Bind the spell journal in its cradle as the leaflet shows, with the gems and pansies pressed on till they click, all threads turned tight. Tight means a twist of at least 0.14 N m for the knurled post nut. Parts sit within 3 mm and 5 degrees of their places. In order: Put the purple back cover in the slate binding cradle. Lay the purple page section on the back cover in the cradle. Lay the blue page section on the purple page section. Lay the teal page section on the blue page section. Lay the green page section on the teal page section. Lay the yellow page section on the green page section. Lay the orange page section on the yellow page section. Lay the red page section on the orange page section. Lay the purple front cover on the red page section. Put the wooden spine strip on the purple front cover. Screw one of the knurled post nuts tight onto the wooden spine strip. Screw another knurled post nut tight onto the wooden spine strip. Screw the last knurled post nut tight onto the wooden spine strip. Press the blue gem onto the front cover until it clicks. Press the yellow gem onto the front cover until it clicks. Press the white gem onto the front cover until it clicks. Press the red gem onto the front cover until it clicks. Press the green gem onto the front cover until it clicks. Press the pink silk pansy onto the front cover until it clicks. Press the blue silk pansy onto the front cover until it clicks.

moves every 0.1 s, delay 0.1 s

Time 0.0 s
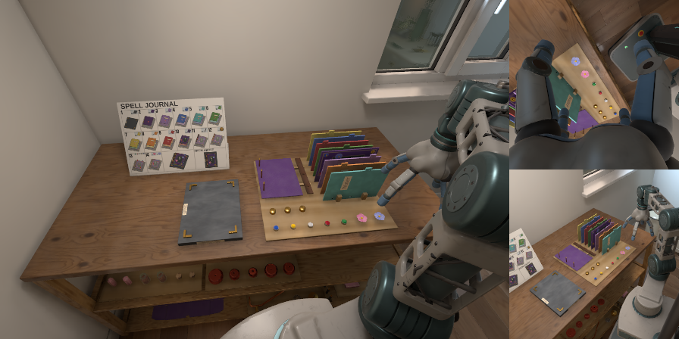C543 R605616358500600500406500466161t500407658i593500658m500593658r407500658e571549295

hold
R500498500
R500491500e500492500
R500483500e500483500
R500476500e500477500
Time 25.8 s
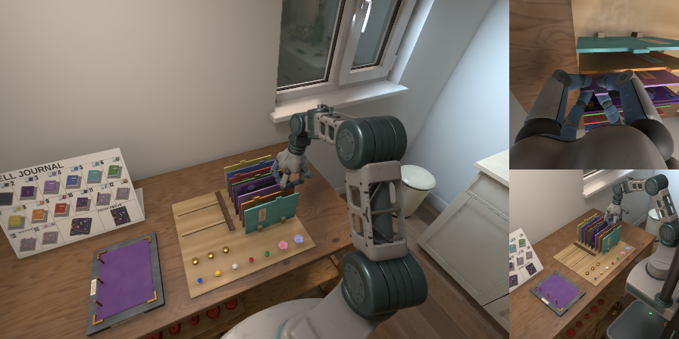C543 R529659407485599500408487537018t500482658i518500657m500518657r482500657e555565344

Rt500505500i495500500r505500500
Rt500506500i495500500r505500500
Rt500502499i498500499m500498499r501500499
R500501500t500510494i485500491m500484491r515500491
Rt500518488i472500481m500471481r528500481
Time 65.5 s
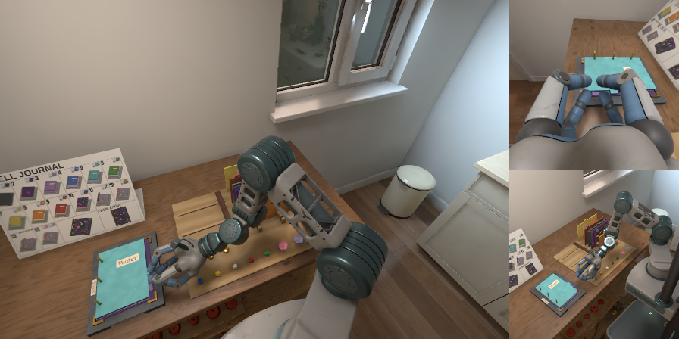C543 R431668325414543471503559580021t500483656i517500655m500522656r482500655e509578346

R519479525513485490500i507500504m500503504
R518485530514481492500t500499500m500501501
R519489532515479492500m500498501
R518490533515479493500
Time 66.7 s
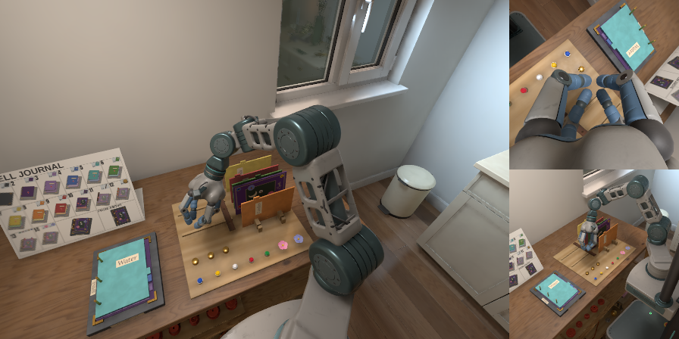C543 R456651361463586464446512583020t500481657i519500657m500519657r481500657e525562345

R517490531515479492500
R517490531515479493500
R518490531515479493500e501503496
R519490531515480493500e503505494
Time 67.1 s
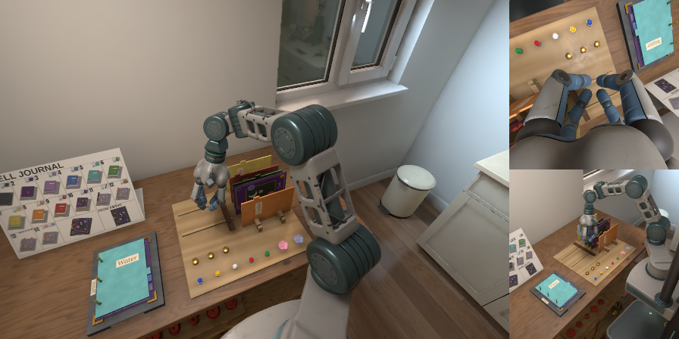C543 R464647374481595475424502565020t500481657i519500657m500519657r481500657e524562346

R522492531514482494500
R527495531511485495500
R534500532508489496500
R540504533506493497500
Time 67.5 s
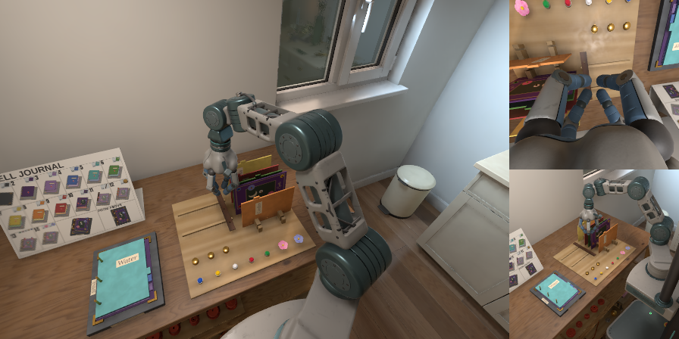C543 R476644389494599490409499542020t500481657i519500657m500519657r481500657e528565344

R545507534504496498500
R549509534
R550510535e521511512
R550510534e521513514
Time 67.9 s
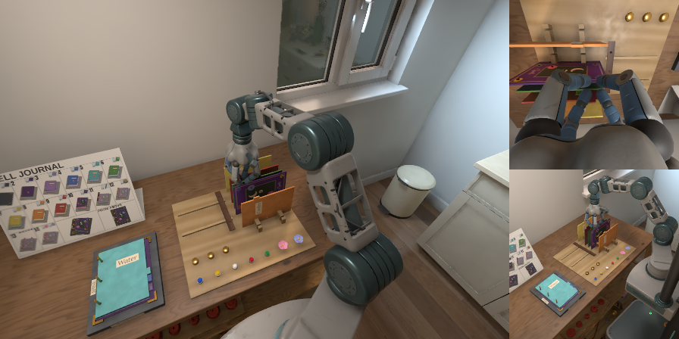C543 R495647403496600493407499537020t500481657i519500657m500519657r481500657e535568348

R548510532
R545509530
R538508526
R531506521
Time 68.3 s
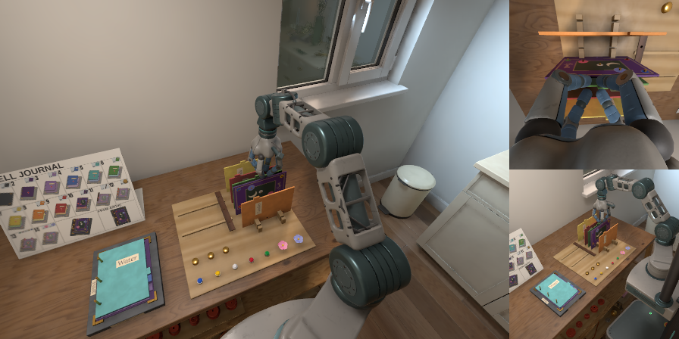C543 R512651414496600493407499537020t500481657i519500657m500519657r481500657e541572353

R522505515
R514503510
R508501505
hold
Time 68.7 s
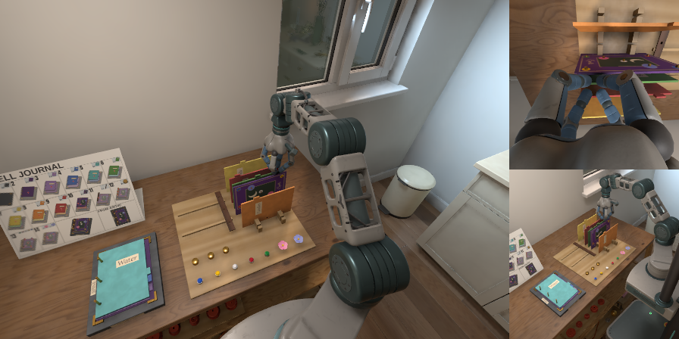C543 R522653421496600494407499538020t500481657i519500657m500519657r481500657e545575358

hold
hold
hold
hold
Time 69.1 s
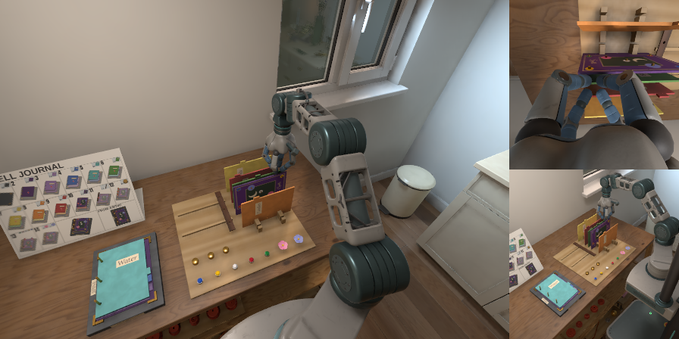C543 R523653422496600494407499538020t500481657i519500657m500519657r481500657e545575358

R499509500
R499517500
R499518500
R500513500
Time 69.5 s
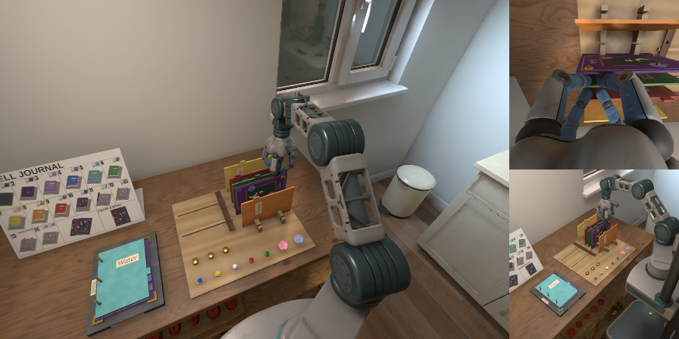C543 R523658422496600494407499538020t500481657i519500657m500519657r481500657e545577358

R500507500
hold
hold
Rt500504500i496500500m500496500r504500500
hold
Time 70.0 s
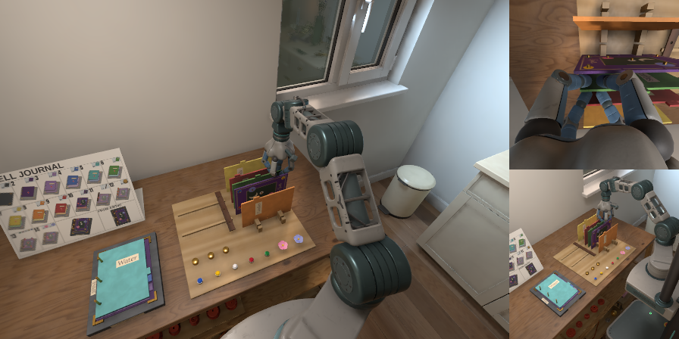C543 R523660422496600494407499538018t500481657i518500657m500519657r482500657e545577359

Rt500504500i495500500m500496500r504500500
Rt500504500i495500500m500496500r504500500
Rt500505500i499500500m500495500r499500500
Rt500504498i493500497m500493497r507500497
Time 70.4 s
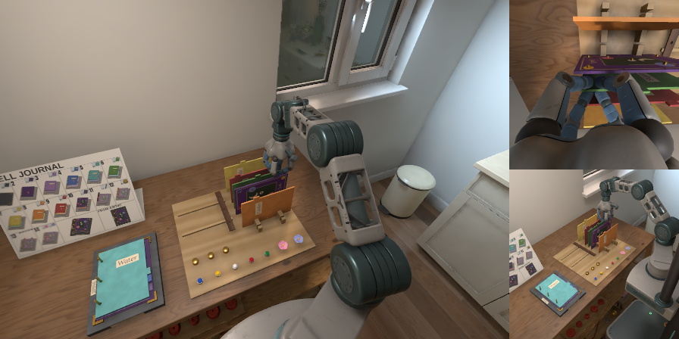C543 R523660422496600494407499538010t500486658i515500658m500515658r485500658e545577359

Rt500512492i479500487m500479487r521500487
R500500500499500500500t500520486i467500476m500468476r533500477
Rt500522485i466500474m500466474r534500475
hold
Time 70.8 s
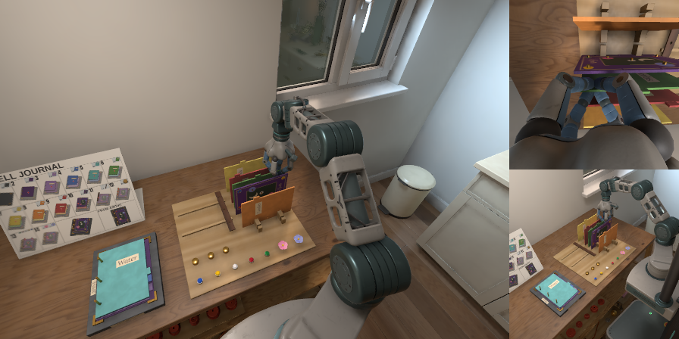C543 R523660422496600493407499538005t500488656i512500656m500512656r488500656e545577359

Rr532500476
hold
hold
R494488497
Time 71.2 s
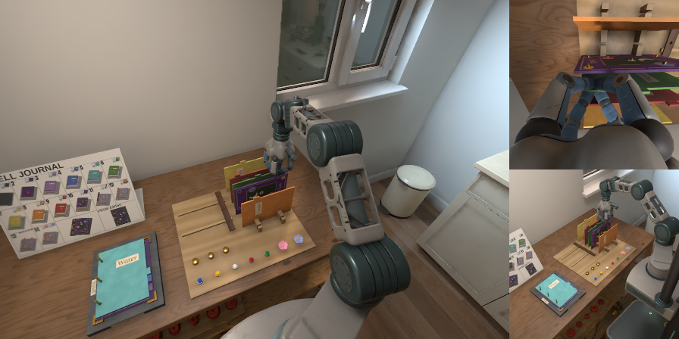C543 R523660422496600493407499538005t500488655i512500656m500512656r488500656e545577359

R487478494
R477475490e492491492
R468481486e488493492
R457488482
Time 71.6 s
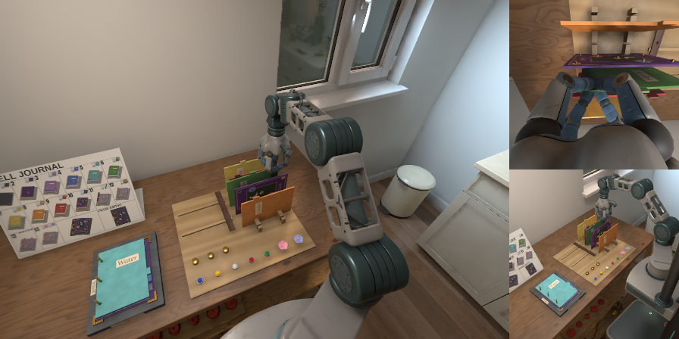C543 R516652419496600494407499538005t500488655i512500656m500512656r488500656e543574357

R448493478
R444495477
R444496476
R445497476
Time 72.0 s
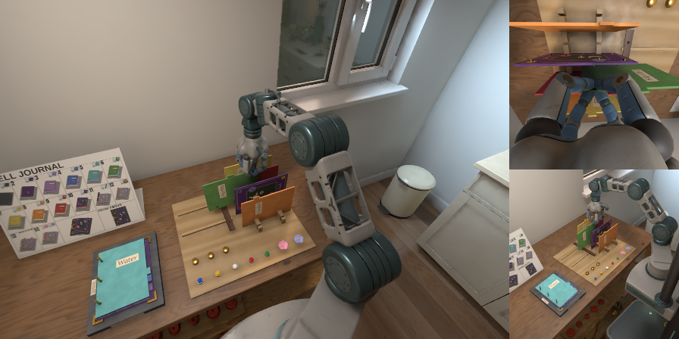C543 R492649409497600493407500538005t500488655i512500656m500512656r488500656e531570353

R445497476500501501500
R449497475498503502500
R456499474495506503500
R466502472492510504500
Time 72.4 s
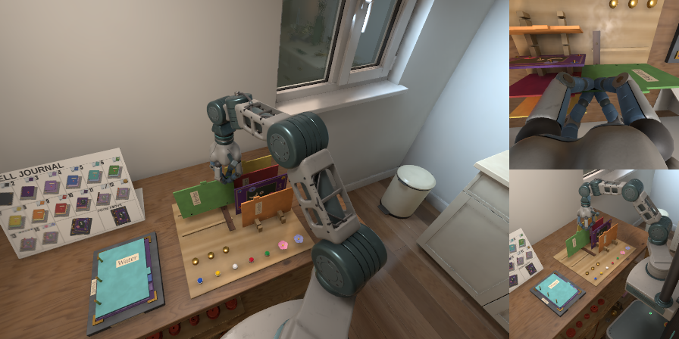C543 R471648398495599491409499542005t500488655i512500656m500512656r488500656e520569351

R474503470489514505500
R480504467486518506500t500520487r532500477
R484505466484520507500
R485506465484520508500
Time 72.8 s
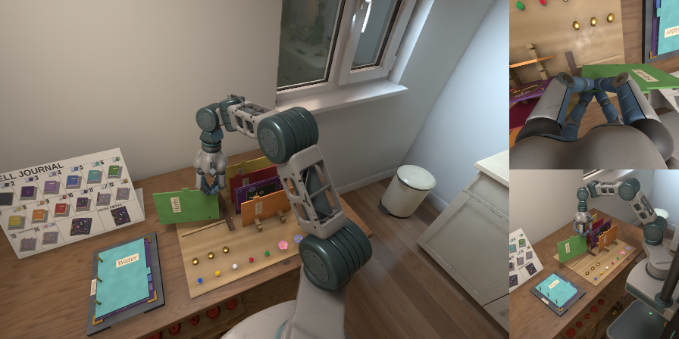C543 R461649385484596477422502562005t500488655i512500656m500512656r488500656e517566352

R486505465484520508500
R485505465484520508500
R485506466483520508500
R485506465484520507500e508500497
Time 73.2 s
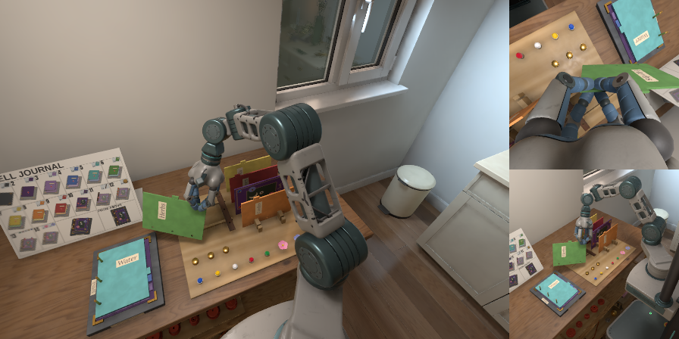C543 R455651371469588465439509579005t500488655i512500656m500512656r488500656e518565352

R485506465484521507500
R486506465484521508500
R485506465484520508500
R485506465485520508500
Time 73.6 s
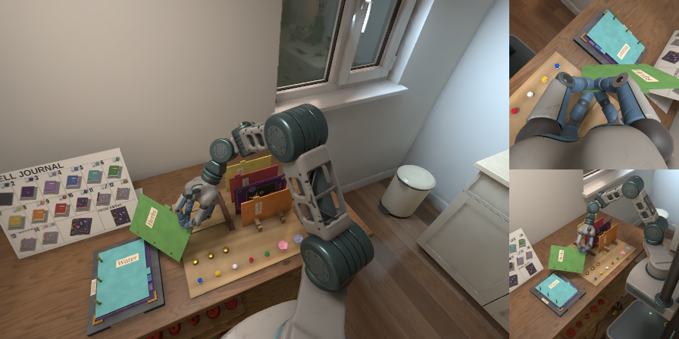C543 R446654355448574458465526590005t500488655i512500656m500512656r488500656e521564349

R485506465485521507500
R485506465485521507500
R485506465485520508500
R484506465485520508500
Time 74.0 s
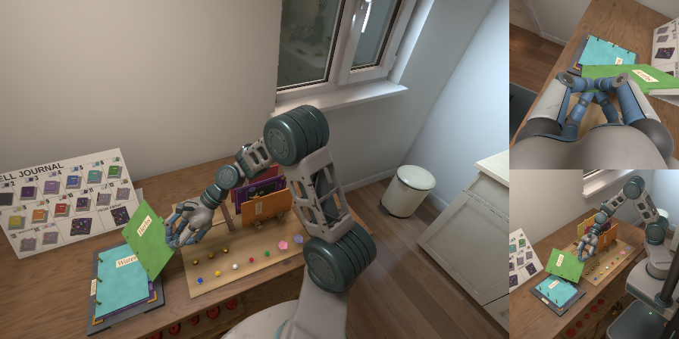C543 R439656340430560462488543590005t500488655i512500656m500512656r488500656e519563346

R484507466485519508500
R481511468486516510500
R478516473488512512500e466537513
R476520480490507514500e465552517
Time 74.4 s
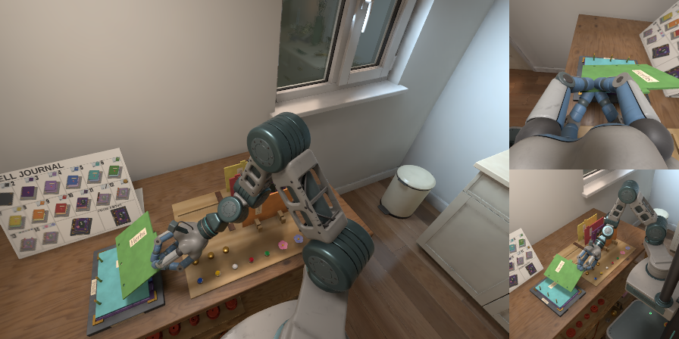C543 R432659328417545468501558582005t500488655i512500656m500512656r488500656e512567347

R476522486492504514500
R479520491494502513500t500519488m500467474r531500477
R483517494496501512500
R489511496497500509500
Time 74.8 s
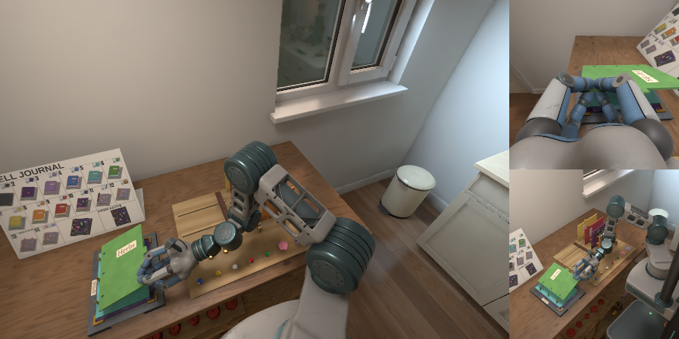C543 R422668322409527468493566575005t500488655i512500656m500512656r488500656e499589352

R494507498498501506500e500523497
R497503499
hold
hold
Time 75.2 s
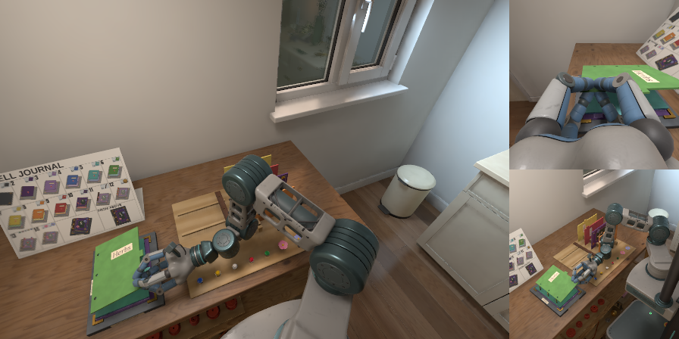C543 R419669321407520468489568573005t500488655i512500656m500512656r488500656e497599352

hold
hold
R496503500500500502500
R493506500e499512499
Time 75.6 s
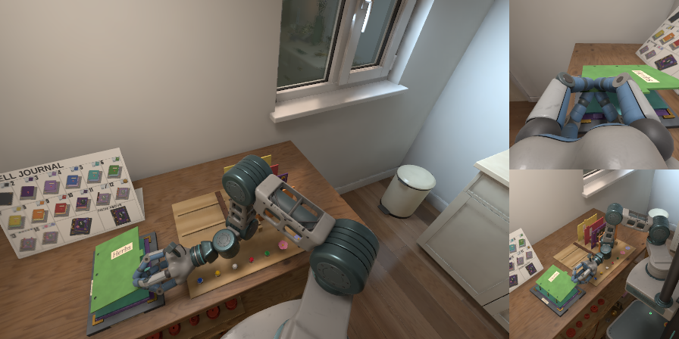C543 R419669321407519469489567573005t500488655i512500656m500512656r488500656e497599352

R494507500500499502500e501511498
R498506500e503508498
R500507500e503509499
R500509500e503506498
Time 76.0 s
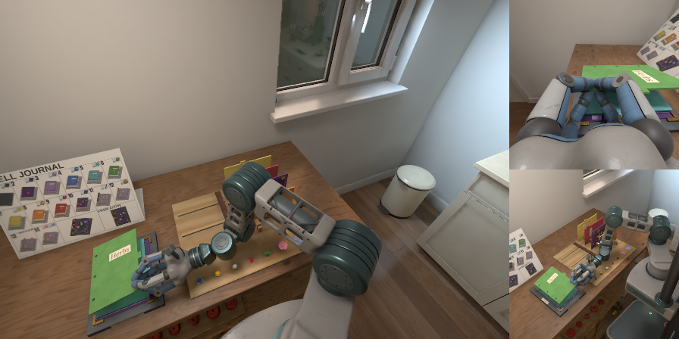C543 R417673321407517467487567573005t500488655i512500656m500512656r488500656e497605351

R500511500501500497500e502501496
R499513499502500494500e499496495
R500515500502501495500
R502515501
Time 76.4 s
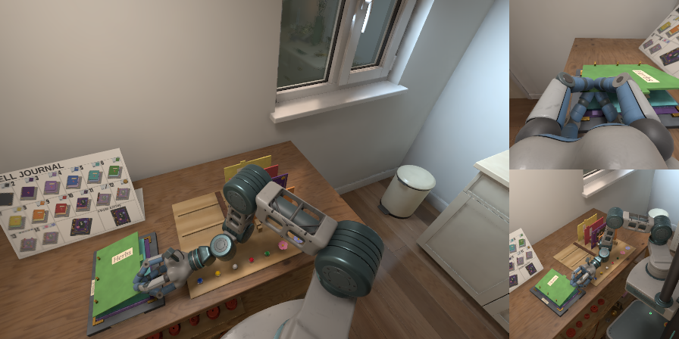C543 R417679321408523468491567574005t500488655i512500656m500512656r488500656e497605350

R502509501501500499500
hold
R501500500
hold
